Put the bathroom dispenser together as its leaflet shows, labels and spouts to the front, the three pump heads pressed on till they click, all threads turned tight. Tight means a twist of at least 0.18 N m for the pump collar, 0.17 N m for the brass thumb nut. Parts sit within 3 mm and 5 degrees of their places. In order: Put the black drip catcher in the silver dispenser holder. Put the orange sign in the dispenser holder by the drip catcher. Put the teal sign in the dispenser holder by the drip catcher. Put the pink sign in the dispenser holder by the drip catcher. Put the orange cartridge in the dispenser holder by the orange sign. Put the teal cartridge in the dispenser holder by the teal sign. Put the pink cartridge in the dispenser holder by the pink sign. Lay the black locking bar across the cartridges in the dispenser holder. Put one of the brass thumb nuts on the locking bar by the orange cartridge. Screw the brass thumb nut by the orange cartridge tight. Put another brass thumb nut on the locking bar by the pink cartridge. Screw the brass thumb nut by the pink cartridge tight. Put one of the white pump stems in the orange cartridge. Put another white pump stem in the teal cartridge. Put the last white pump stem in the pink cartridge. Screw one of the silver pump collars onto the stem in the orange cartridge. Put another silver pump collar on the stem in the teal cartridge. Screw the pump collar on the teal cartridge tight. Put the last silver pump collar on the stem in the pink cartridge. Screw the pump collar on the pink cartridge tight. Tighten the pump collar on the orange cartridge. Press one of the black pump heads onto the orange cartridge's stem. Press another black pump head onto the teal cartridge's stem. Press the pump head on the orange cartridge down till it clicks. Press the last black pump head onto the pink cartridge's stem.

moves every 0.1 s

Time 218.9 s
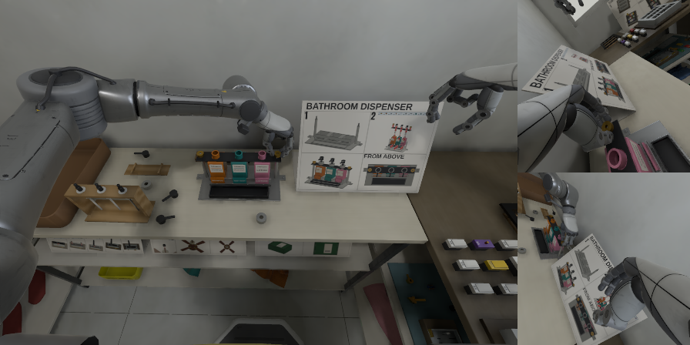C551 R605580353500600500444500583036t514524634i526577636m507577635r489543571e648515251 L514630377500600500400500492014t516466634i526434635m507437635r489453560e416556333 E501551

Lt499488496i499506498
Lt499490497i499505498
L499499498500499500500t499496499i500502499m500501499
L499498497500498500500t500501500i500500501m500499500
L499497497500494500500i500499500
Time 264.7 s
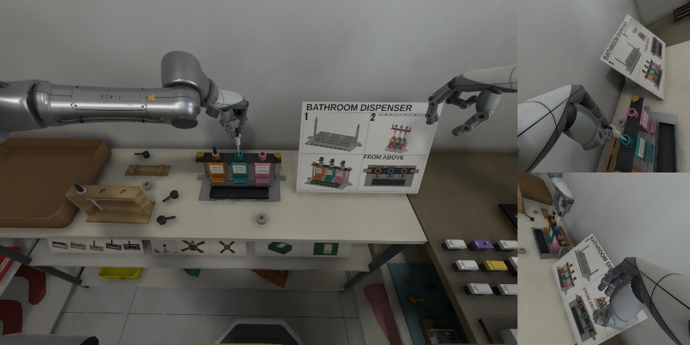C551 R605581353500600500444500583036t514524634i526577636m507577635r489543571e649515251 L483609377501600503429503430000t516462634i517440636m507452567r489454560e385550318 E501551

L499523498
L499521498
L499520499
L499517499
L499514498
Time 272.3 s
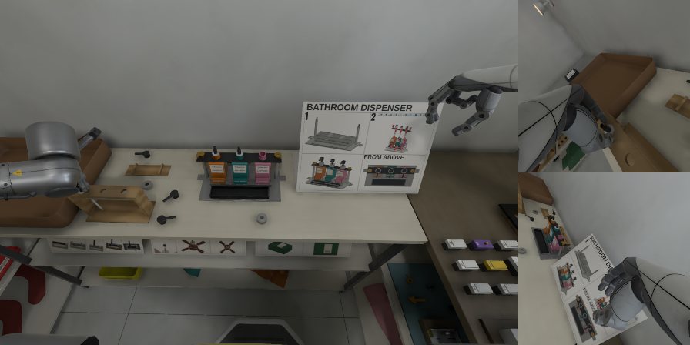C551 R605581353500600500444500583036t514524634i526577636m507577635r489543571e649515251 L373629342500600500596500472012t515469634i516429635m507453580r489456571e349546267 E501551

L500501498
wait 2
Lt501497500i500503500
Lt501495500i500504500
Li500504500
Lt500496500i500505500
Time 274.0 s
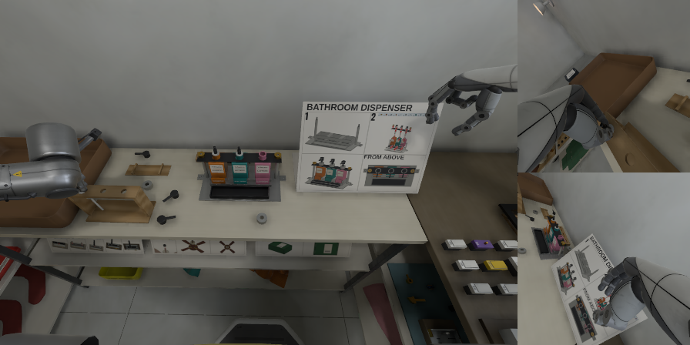C551 R605581353500600500444500583036t514524634i526577636m507577635r489543571e649515251 L373629342500600500596500472000t517461634i517438635m507453575r489456566e349546267 E501551

Lt501487495m500500497r500499497
L500495499t501487496m500500497r500499497
L500488499t501487496m500500497r500499497
L500477499t501487496m500500497
L500465499t501486495m500500497r500499498
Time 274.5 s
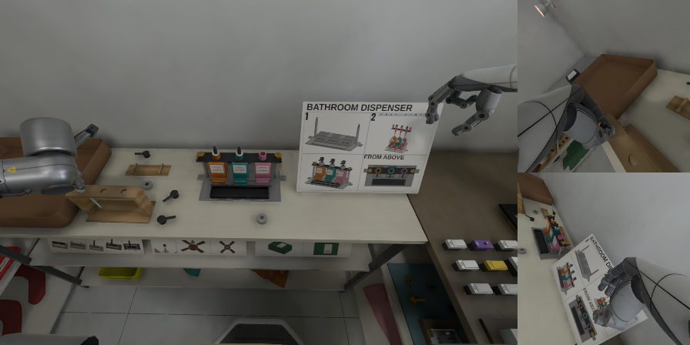C551 R605581353500600500444500583036t514524634i526577636m507577635r489543571e649515251 L373626342500600500596500472000t517461634i517438635m507453571r489455562e349543266 E501551

L500457499t501486495m500499497
L501455499t501487495r499498499
L500457499t501487496
L500461499t501487496
L507468501500502500500t501487496
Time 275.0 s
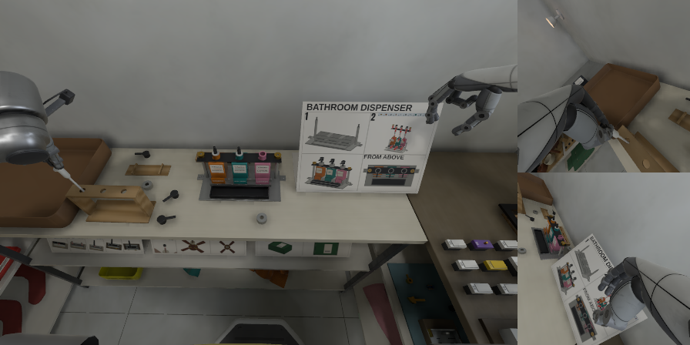C551 R605581353500600500444500583036t514524634i526577636m507577635r489543571e649515252 L373602342500600500596500472000t517461634i517438635m507452568r488453560e349532261 E501551

L518477504500506500500t501487496
L532484508500511500500t501487496e504501516
L544486512500516500500t501487496
L552487513500518500500t501487496
L554490513499518500500t501487495
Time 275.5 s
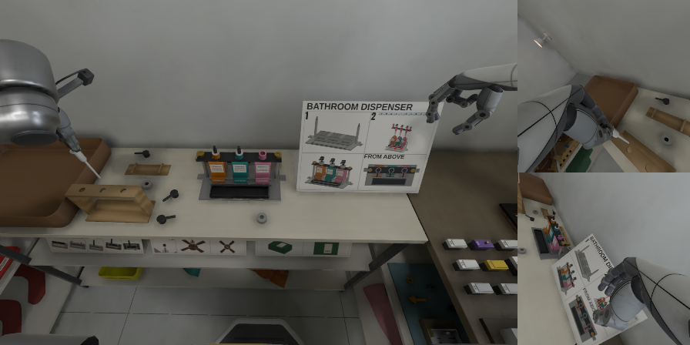C551 R605580353500600500444500583036t514524634i526577636m507577635r489543571e649515252 L391592347499600500588501452000t517461634i517438635m507452568r488453560e351533270 E501551

L554492513500519499500t501487495
L554493513500519499500t501487496
L554494513500519499500t501487496e517510537
L554494513500519499500t500487496
L554494513500519500500t501487496
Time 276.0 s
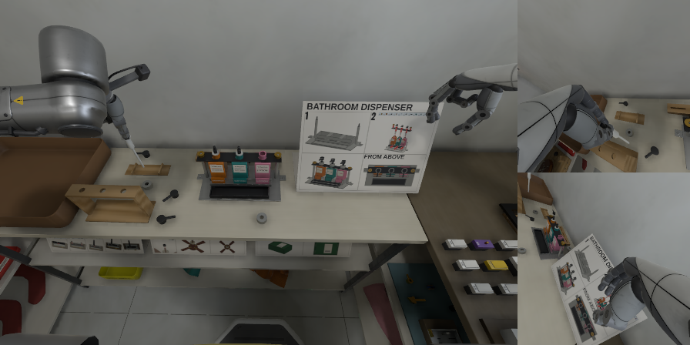C551 R605580353500600500444500583036t514524634i526577636m507577635r489543571e649515251 L421589355500600500565500424000t517461634i517438635m507452568r488453560e360539290 E501551

L554493513500518500500t500487496
L553493514501518499500t500487496
L553494513501519498500t500487496e528504531
L553494513500519499500t500487496
L553493513500519499500t500487495
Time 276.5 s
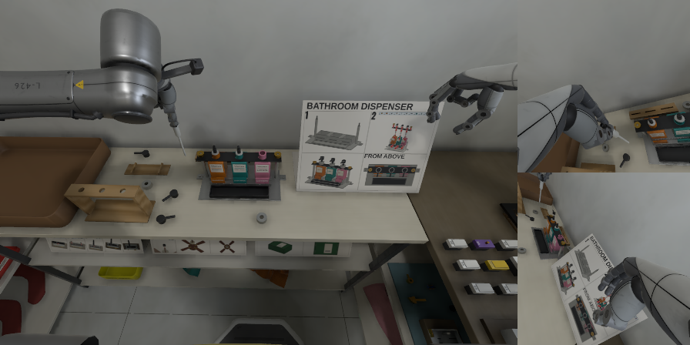C551 R605580353500600500444500583036t514524634i526577636m507577635r489543571e649515251 L450585363499600500536500407000t517461634i517438635m507452568r488453560e375542309 E501551

L553493513501519499500t500487495
L553494513501519499500t500487496
L553496513500518499500t500487496e533501524
L553499513500518499500t500487496
L552504513501519499500t500486496
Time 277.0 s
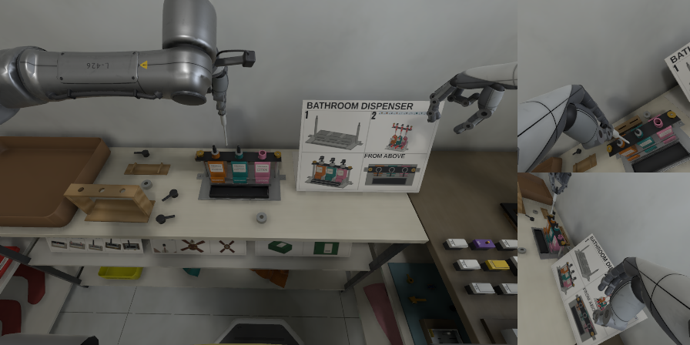C551 R605580353500600500444500583036t514524634i526577636m507577635r489543571e649515251 L479582370499600499502499400000t517461634i517438635m507452568r488453560e393543323 E501551

L551511513501519498500t500487496
L544518512501516498500t500487496
L533523509501512498500t500487495
L522524505501508499500t500487495e515516505
L511520503501505499500t500487495e508513502
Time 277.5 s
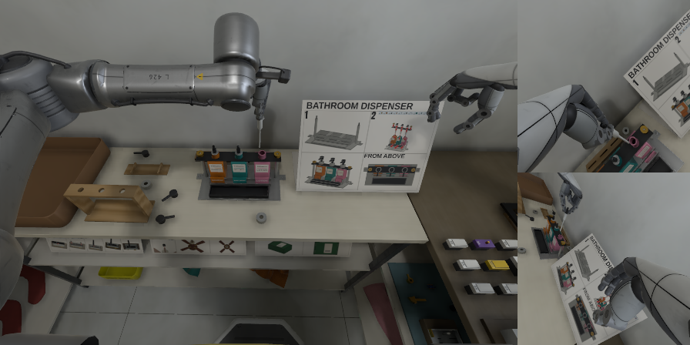C551 R605580353500600500444500583036t514524634i526577636m507577635r489543571e648515251 L501593376499600499475499403000t517461634i517438635m507452568r488453560e407551330 E501551

L504513501t500487496e504508501
L500506499t500487496
L499501499t500487496
Lt500487496
Lt500487496
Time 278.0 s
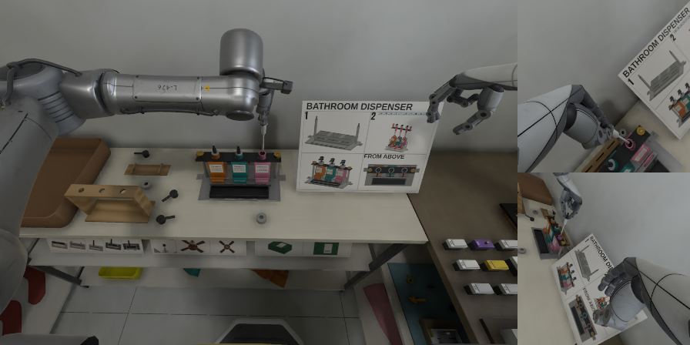C551 R605580353500600500444500583036t514524634i526577636m507577635r489543571e648515251 L503596377500600500473500404000t517461634i517438635m507452568r488453560e408553330 E501551

L498499499t500487496
Lt500487496
L497499499t500487496
L497499499t500487496
Lt500487496
Lt500487496
Lt500487495
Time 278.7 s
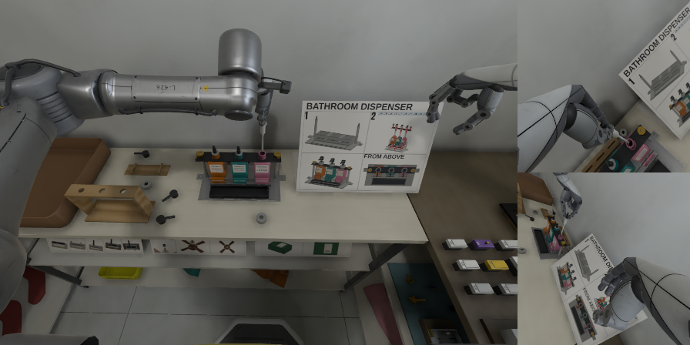C551 R605580353500600500444500583036t514524634i526577636m507577635r489543571e648515251 L502596377500600500473500404000t517461634i517438635m507452568r488453560e408553330 E501551

Lt500487495
L498500498t500487496
L497501498500500499500t500487496
L498504499t500487496
L499506499t500487496
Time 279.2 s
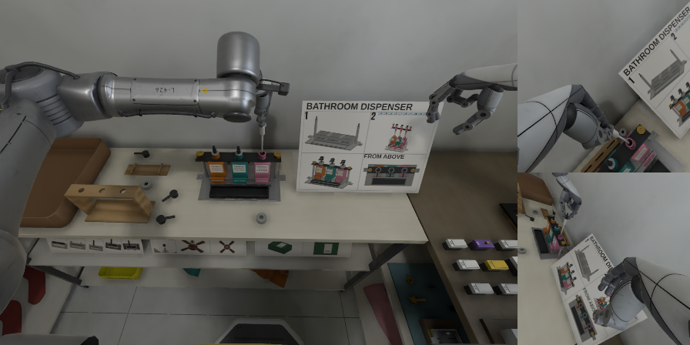C551 R605580353500600500444500583036t514524634i526577636m507577635r489543571e648515251 L502598377501600500473500404000t517461634i517438635m507452568r488453560e407553330 E501551

L499507499t500487496
L499506499t500487496
Lt500487496
Lt500487496
Lt500487496
Lt500487496
Lt500487495
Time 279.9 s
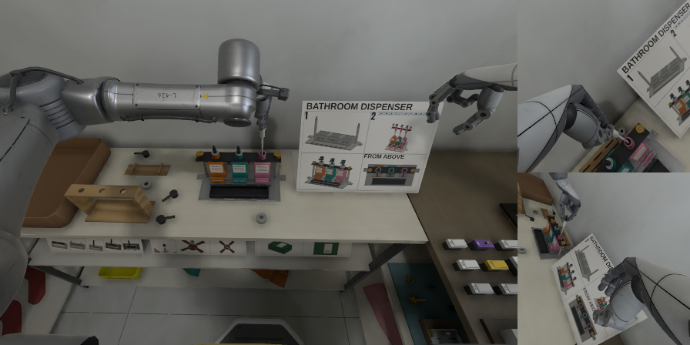C551 R605580353500600500444500583036t514524634i526577636m507577635r489543571e648515251 L502600377501600500473500404000t517461634i517438635m507452568r488453560e407555330 E501551

Lt500487495
Lt500487496
Lt500487496
Lt500487496
Lt500487496
Lt500487496
Lt500487496
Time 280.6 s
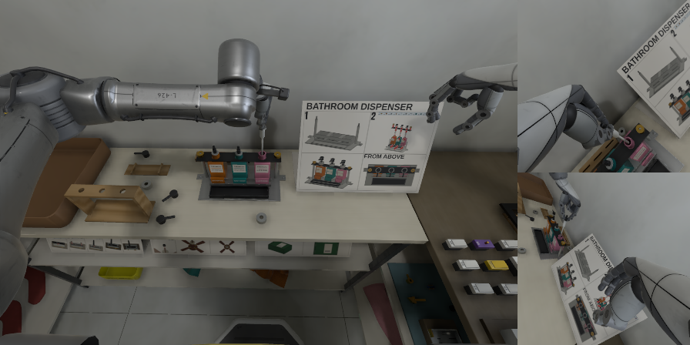C551 R605580353500600500444500583036t514524634i526577636m507577635r489543571e648515251 L502600377501600500473500404000t517461634i517438635m507452568r488453560e407555330 E501551

L500502499t500487496
L500508498t500487496
L499514498t500487496
L498519499t500487496
L499522499t500487496
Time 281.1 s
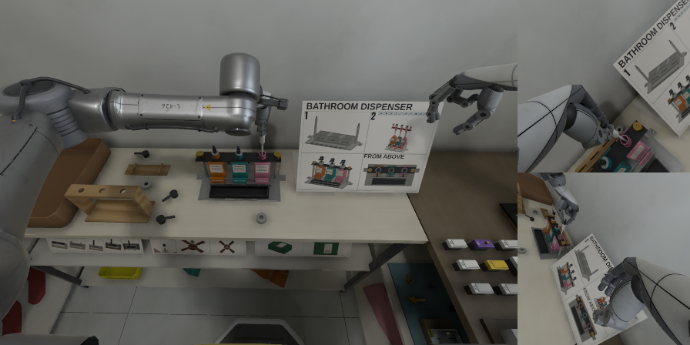C551 R605580353500600500444500583036t514524634i526577636m507577635r489543571e648515251 L502607377501600500473500404000t517461634i517438635m507452568r488453560e407559329 E501551

L499523499t500487495
L499523499t500487495
L499521499t500487496
L499519498t500487496
L498515498t500487496e502507499
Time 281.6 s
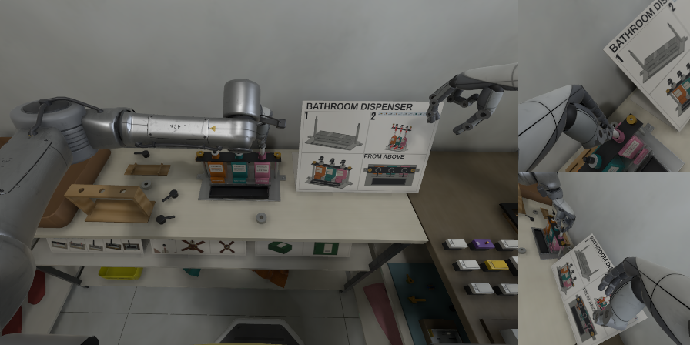C551 R605580353500600500444500583036t514524634i526577636m507577635r489543571e648515251 L502619376500600500473500404000t517461634i517438635m507452568r488453560e408567328 E501551

L499512499t500487496
L499510499t500487496
L499510499t500487496
L499509499t500487496
L499507499t500487496
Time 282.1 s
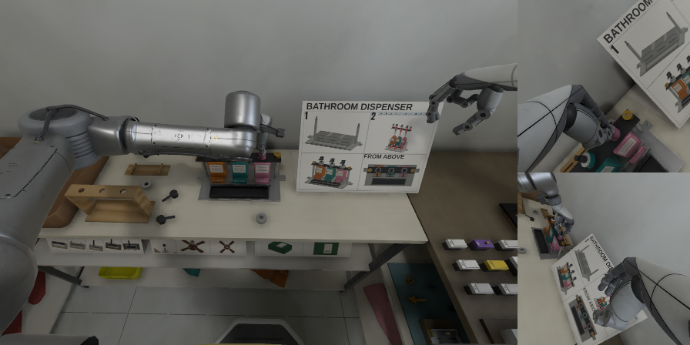C551 R605580353500600500444500583036t514524634i526577636m507577635r489543571e648515251 L502625377500600500473500404000t517461634i517438635m507452568r488453560e408571327 E501551

L499505499t500487496
L499503499t500487496
Lt500487496
Lt500487495
Lt500487495
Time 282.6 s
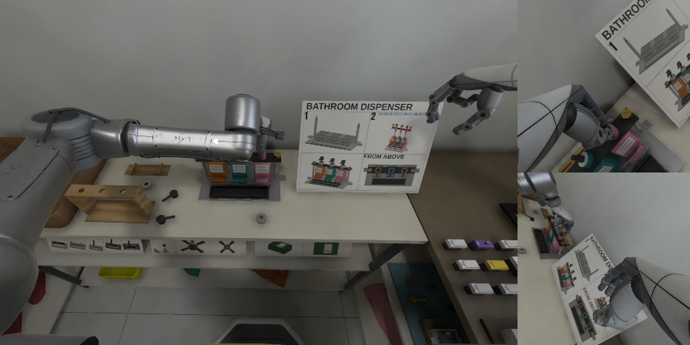C551 R605580353500600500444500583036t514524634i526577636m507577635r489543571e648515251 L502626377501600500473500404000t517461634i517438635m507452568r488453560e408572327 E501551

Lt500487496
Lt500493498i502508497
Lt500499500i500501500
Lt500501500i500499500
hold
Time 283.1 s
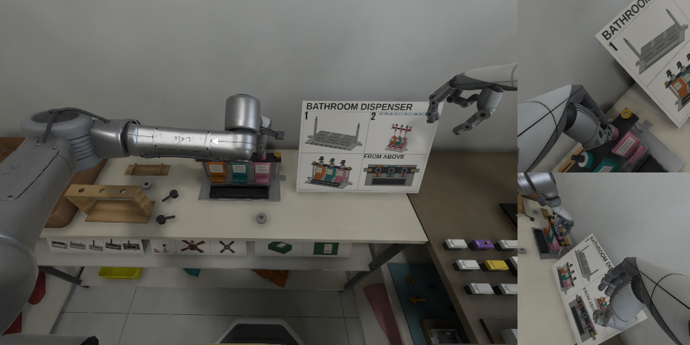C551 R605580353500600500444500583036t514524634i526577636m507577635r489543571e648515251 L502626377501600500473500404002t516462634i517437636m507452568r488453560e408572327 E501551

Li500499500
Lt500501500
Lt499504500i499496500
Lt499506500i499493500m500501505r500502505
Li499494500r501503507
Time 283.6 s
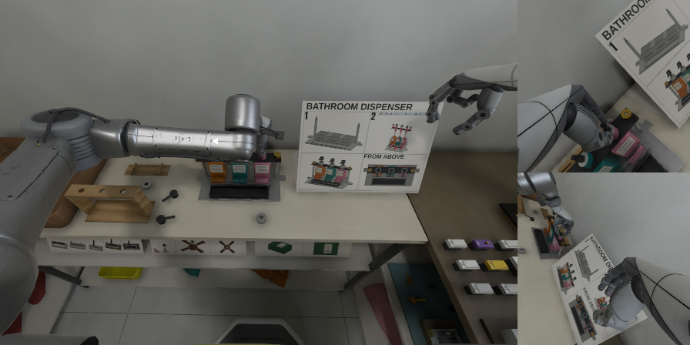C551 R605580353500600500444500583036t514524634i526577636m507577635r489543571e648515251 L502626377501600500473500404010t516467634i517431636m507452571r489454563e408572327 E501551

Lm500501508r501503507
Lr500501505
Lm499499504r500500504
Lm499500502r500500503
Lm500500502
Lm500500502
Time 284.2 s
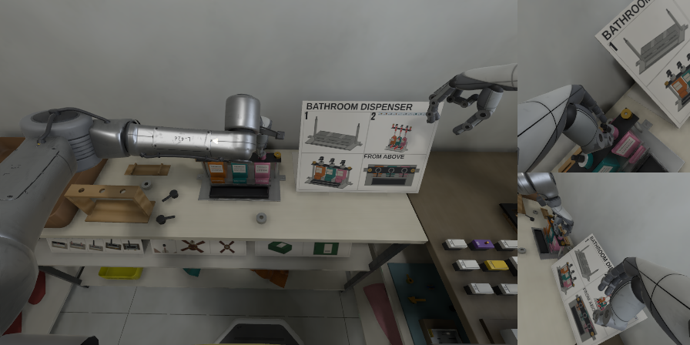C551 R605580353500600500444500583036t514524634i526577636m507577635r489543571e648515251 L502626377501600500473500404012t515469634i516429636m507453578r489456571e408572327 E501551

Lm500500502
Lm500500502
L499494499
L499485499
L499478499
L498476499
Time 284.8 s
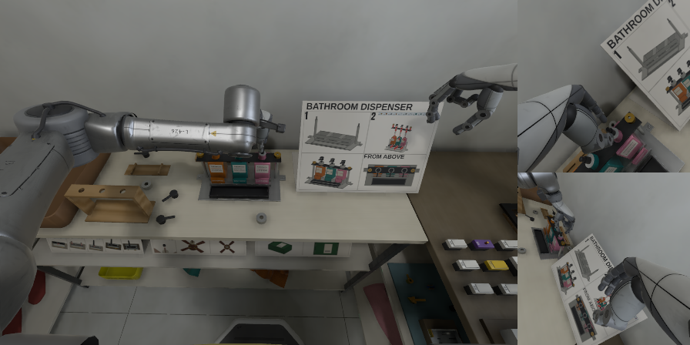C551 R605580353500600500444500583036t514524634i526577636m507577635r489543571e648515251 L502620377501600500473500404012t515469634i516429636m507453580r489456571e408569327 E501551

L499481498
L500490499
L499497499
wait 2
Lt500501500i500499500
Lt498509502i500489502m499498508
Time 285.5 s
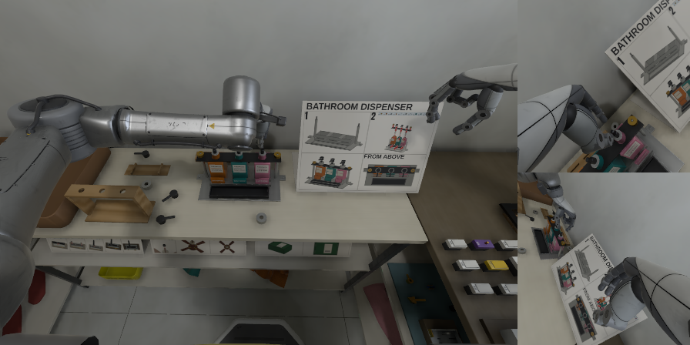C551 R605580353500600500444500583036t514524634i526577636m507577635r489543571e648515251 L502616377501600500473500404012t515469634i516429636m507453580r489456571e408566328 E501551

Lt496523502i501476502m498488533
Lt495533500i504470500m498460550
Lt495531497i507473498m500445543
Li507482497m502456520
Li505491498m502474502
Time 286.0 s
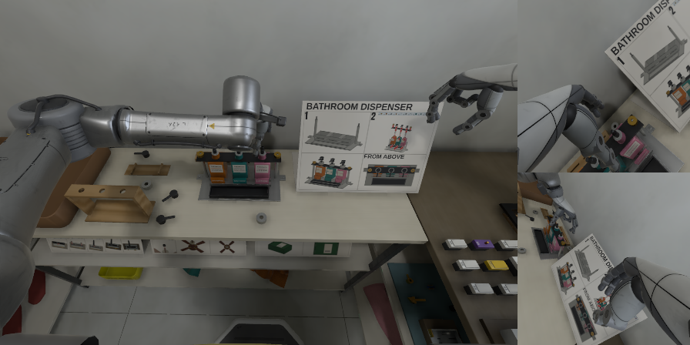C551 R605580353500600500444500583036t514524634i526577636m507577635r489543571e648515251 L502616377501600500473500404096t509508634i523390636m506401636r489456571e408566328 E501551

Lm501486499
hold
L499495498t501495500i500504500m500506500e500495501
L499487497t501492501i500508501m500512500e500490502
L499480491500499500500t502490500i500509500m500512500e499488502
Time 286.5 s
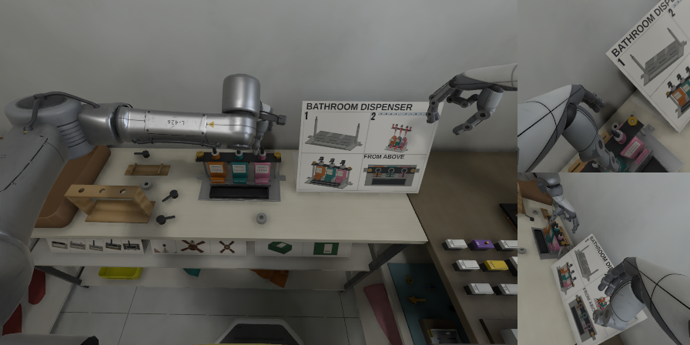C551 R605580353500600500444500583036t514524634i526577636m507577635r489543571e648515251 L502614376501600500473500404095t510505634i525393635m507396635r489456571e407564328 E501551

L498477481500497500500t502490500i501509500m500509500e499488502
L498485473500495500500t502490500i500510500m500509500
L499503469500495500500t502490500i500510500m500510500
L499517468499495500500t502489500i500511500m500511500
L499524468499495501500t502489500i500510500m500510500
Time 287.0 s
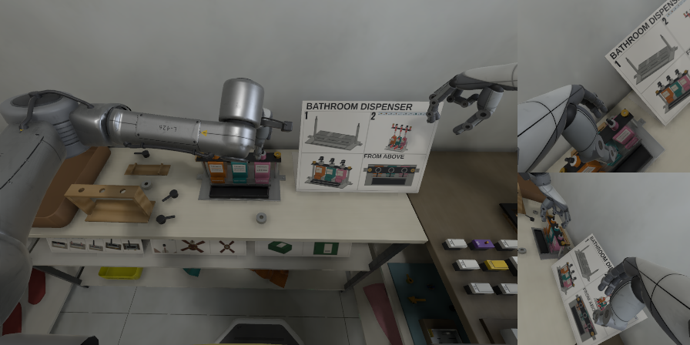C551 R605580353500600500444500583036t514524634i526577636m507577635r489543571e648515251 L502611363501600500481500402062t512489634i525409635m507412635r489456571e407565328 E501551

L498526469500494501500t501496500i500505500m500505500
L499526468500494500500t500497500i500505500m500503500e505522496
L499525468500495500500t500497500i500504500e506521496
L498525469500495501500t500499500i500501500e507523495
L499528471499495501500t500494500i500503500m500504500r500500499e508525494
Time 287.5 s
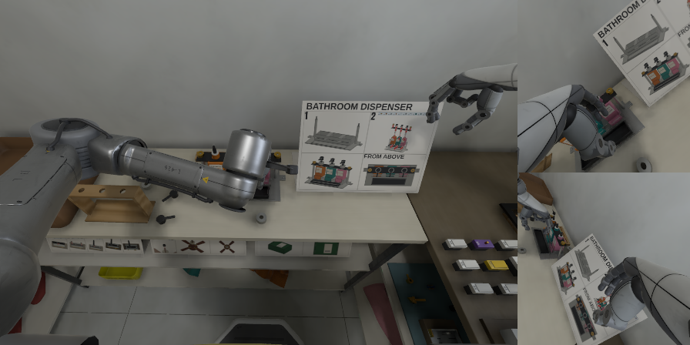C551 R605580353500600500444500583036t514524634i526577636m507577635r489543571e648515251 L501625347500600501491501400048t513482634i525417636m507418635r489456571e409578326 E501551

L499530474499496500500t500499500i500501500m500501500r500500501e507525492
L499533478500497500500t500496500i500503500m500502500r500500499e506525491
L498535483500497501500t500501500i501500500m500498500r500500501e505524491
L499534487500498500500i500499500e504522490
L499530491500498500500i500499500e502518491
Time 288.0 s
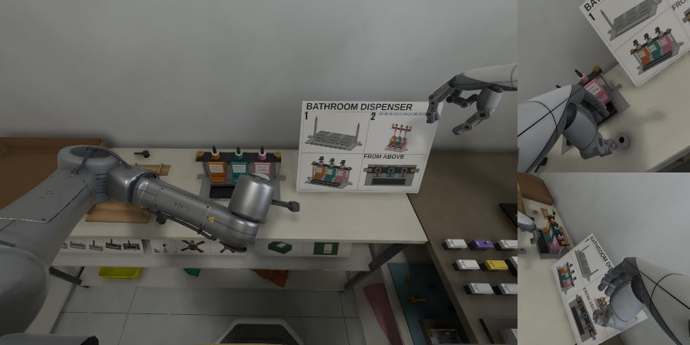C551 R605580353500600500444500583036t514524634i526577636m507577635r489543571e648515251 L501642337500600500497500400044t514479634i526419636m507419635r489456571e412591321 E501551

L499525494
L499518496
L499510497
hold
L499500499
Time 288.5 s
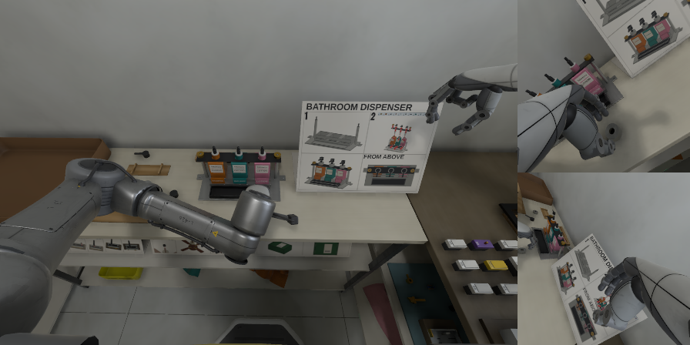C551 R605581353500600500444500583036t514524634i526577636m507577635r489543571e648515251 L501652335500600500499500400046t514480634i526418636m507418635r489456572e413596318 E501551

hold
hold
L499505499
L499511498
L499513498
L499511499
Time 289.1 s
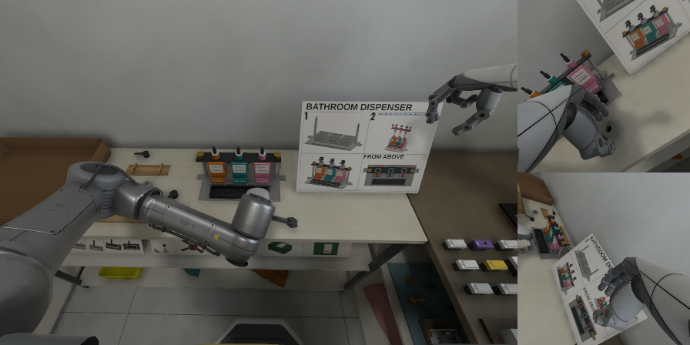C551 R605581353500600500444500583036t514524634i526577636m507577635r489543571e648515251 L501656334500600500499500400046t514480634i526418636m507418635r489456572e413598317 E501551

L499509499
L499506499e500500501
L499503499
hold
hold
Lt500499500i500502500m500502500
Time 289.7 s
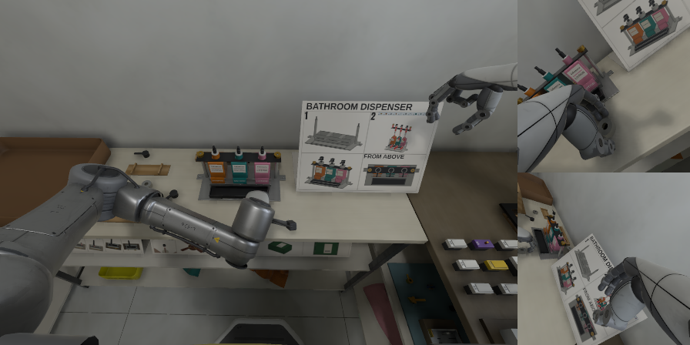C551 R605580353500600500444500583036t514524634i526577636m507577635r489543571e648515251 L501659334500600500499500400046t514480634i526418636m507418635r489456572e413599316 E501551

Lt501495500i500505500m500505500
Li500505500
Li500505500m500505500
Lt501497500i500505500m500505500
Lt500497500i500505500m500505500
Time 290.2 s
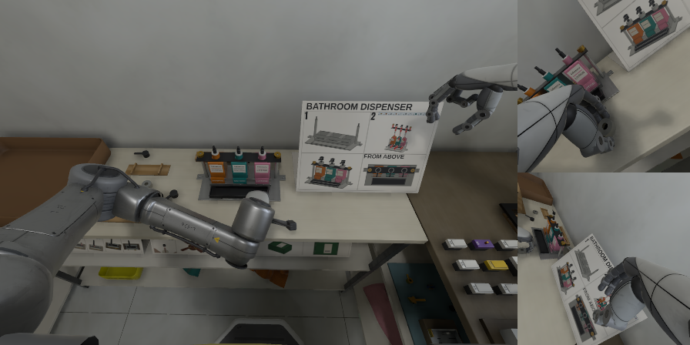C551 R605580353500600500444500583036t514524634i526577636m507577635r489543571e648515251 L501659334500600500499500400032t514474634i526426636m507426635r489456572e413599316 E501551

Lt500497500i500506500m500505500
Lt501497500i500506500m500505500
Lt500501500i500501500m500505500
Lt500496499i500502499m500501499r500500499
Lt501489498i499504498m500503498r500500497
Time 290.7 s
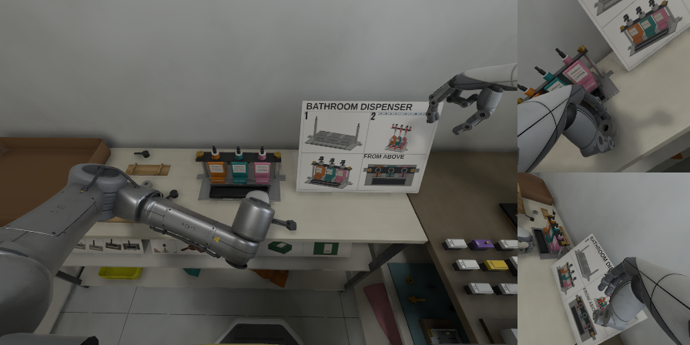C551 R605580353500600500444500583036t514524634i526577636m507577635r489543571e648515251 L501659334500600500499500400029t514475634i526430636m507431636r489456572e413599317 E501551

Lt501485497i499507498m500504498
Lt501489498i499505499r500500497
Lt501489498i499506499r500500497
Lt501490498r500500497
Lt501490498i499507498r500500497
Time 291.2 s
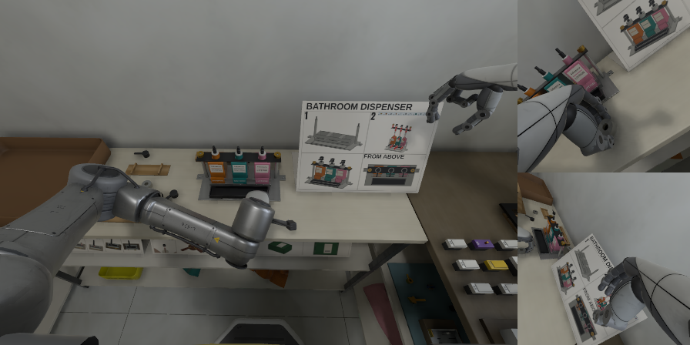C551 R605580353500600500444500583036t514524634i526577636m507577635r489543571e648515251 L501659334500600500499500400026t515472634i526430636m507430635r489456566e413599316 E501551

Lt501490498r500499497
L499498499t501490497r500499497
L499493500t501489497r500499497
L497485502500499500500t501489497r500499497
L492477507500497500500t501489498
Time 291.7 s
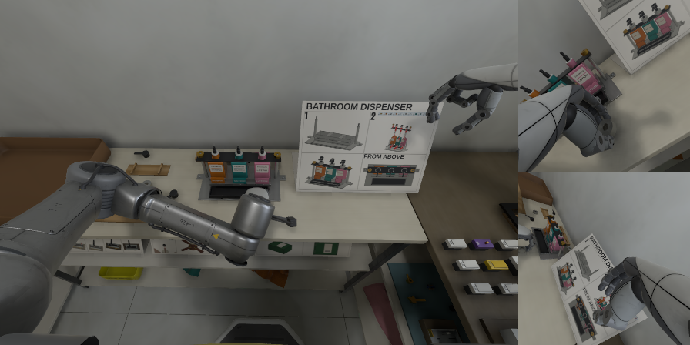C551 R605580353500600500444500583036t514524634i526577636m507577635r489543571e648515251 L501655335500600500500500400026t515472634i526430635m507430635r489455561e412598317 E501551

L487470513500495500500t501488497m500505498r500499499e490482507
L480465520500493500500t501488497r500499499e487477508
L476461526500491500500t501487497e484475507
L474461529500489500500t501488497i499507498e483475506
L473461530500489500500t501486497i499508498m500506498e484473506
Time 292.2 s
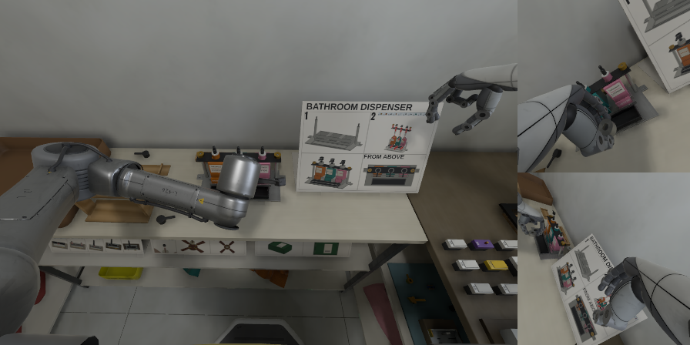C551 R605580353500600500444500583036t514524634i526577636m507577635r489543571e648515251 L489636348500600500516500401026t515472634i526430635m507430635r489454560e405586320 E501551

L472463530500489500500t501485497e484474504
L472463530500489501500t501485497e486473504
L472462530500489501500t501487497m500505498
L472463530500489500500t500490498i499506499m500504499
L471466532501489500500t500490498
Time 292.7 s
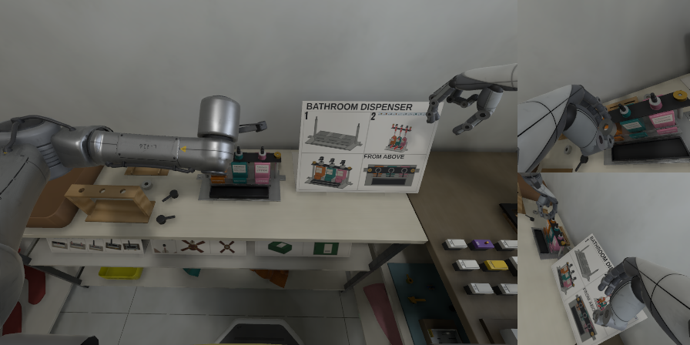C551 R605580353500600500444500583036t514524634i526577636m507577635r489543571e648515251 L474616365501600499535499407026t515472634i526430636m507430635r489454560e396572321 E501551

L471472532501488501500t500490498i499507498
L474491528500489501500t500490498m499505498
L480510521500492500500t501489498
L487518512501496500500t501487497i498507498m500505498e498506497
L493516505501498500500t501485496i498508498m500506498e499505498
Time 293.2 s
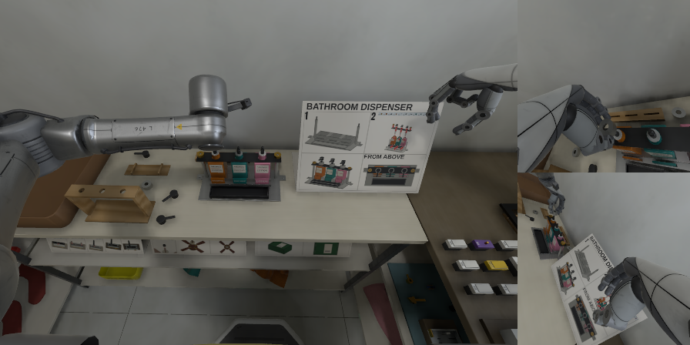C551 R605580353500600500444500583036t514524634i526577636m507577635r489543571e649515251 L464616376500600499548499412026t515472634i526430636m506431635r489454560e393569320 E501551

L497509501t501484496
Lt501485496
Lt500490498i499507498m500504499
Lt500490498
Lt500490498
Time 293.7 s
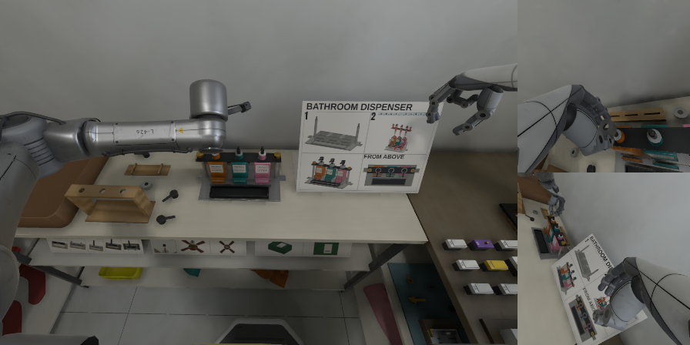C551 R605580353500600500444500583036t514524634i526577636m507577635r489543571e648515251 L464618377500600500549500413026t515472634i526430636m507431635r489454560e393570320 E501551

L499501498t500490497
L498503497t500489497
L498508498t500489497
L499512499500501500500t500489498
L499511499500508500500t500490498
